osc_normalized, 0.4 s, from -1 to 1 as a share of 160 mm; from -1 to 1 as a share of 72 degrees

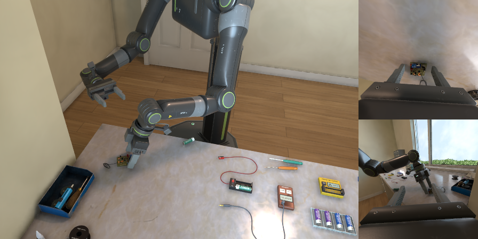R 556 140 132, -12 99 0, 99 12 0, 70. L 587 344 21, 35 -13 -93, 34 94 0, 71. Camera 820 1009 754, -43 -65 -63, -85 53 3

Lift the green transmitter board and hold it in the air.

[0.000, 0.000, 0.000, 0.000, 0.000, 0.000, -0.28, 0.012, -0.003, -0.032, 0.000, 0.000, 0.000, 0.44]
